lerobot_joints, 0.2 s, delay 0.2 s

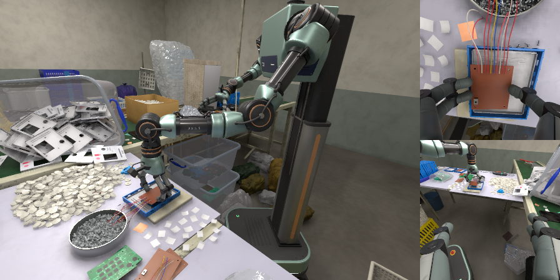R joints -46 64 131 102 -16 18, 348 -190 950, 51 72 -46, 84 -54 9, 126, tips 0 -75 146, 12 74 147, -12 74 147. L joints 28 15 60 12 -90 135, 554 367 778, -1 1 -100, 79 -62 -1, 56, tips 0 38 135, 12 -35 133, -12 -35 133. Torso joints 757. Camera 407 915 1194, -5 -93 -37, -100 3 5
{"right_j1.pos": -46.2, "right_j2.pos": 64.3, "right_j3.pos": 131.3, "right_j4.pos": 101.8, "right_j5.pos": -15.8, "right_j6.pos": 17.8, "right_grip.pos": 100, "right_thumb_x.pos": 0.0, "right_thumb_y.pos": -74.9, "right_thumb_z.pos": 145.6, "right_index_x.pos": 11.5, "right_index_y.pos": 73.6, "right_index_z.pos": 146.7, "right_middle_x.pos": -11.5, "right_middle_y.pos": 73.6, "right_middle_z.pos": 146.7, "left_j1.pos": 28.1, "left_j2.pos": 14.7, "left_j3.pos": 60.3, "left_j4.pos": 12.4, "left_j5.pos": -89.5, "left_j6.pos": 134.5, "left_grip.pos": 44, "left_thumb_x.pos": 0.0, "left_thumb_y.pos": 38.2, "left_thumb_z.pos": 135.2, "left_index_x.pos": 11.5, "left_index_y.pos": -34.9, "left_index_z.pos": 132.7, "left_middle_x.pos": -11.5, "left_middle_y.pos": -34.9, "left_middle_z.pos": 132.6, "t1.pos": 756.7}

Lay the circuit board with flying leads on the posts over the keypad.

{"right_j1.pos": -46.3, "right_j2.pos": 64.3, "right_j3.pos": 131.3, "right_j4.pos": 101.9, "right_j5.pos": -15.8, "right_j6.pos": 17.7, "right_grip.pos": 100, "right_thumb_x.pos": 0.0, "right_thumb_y.pos": -74.9, "right_thumb_z.pos": 145.6, "right_index_x.pos": 11.5, "right_index_y.pos": 73.6, "right_index_z.pos": 146.8, "right_middle_x.pos": -11.5, "right_middle_y.pos": 73.6, "right_middle_z.pos": 146.8, "left_j1.pos": 28.6, "left_j2.pos": 14.3, "left_j3.pos": 57.8, "left_j4.pos": 12.0, "left_j5.pos": -87.4, "left_j6.pos": 134.2, "left_grip.pos": 33, "left_thumb_x.pos": 0.0, "left_thumb_y.pos": 25.6, "left_thumb_z.pos": 130.8, "left_index_x.pos": 11.5, "left_index_y.pos": -26.7, "left_index_z.pos": 130.6, "left_middle_x.pos": -11.5, "left_middle_y.pos": -26.6, "left_middle_z.pos": 130.5, "t1.pos": 756.8}
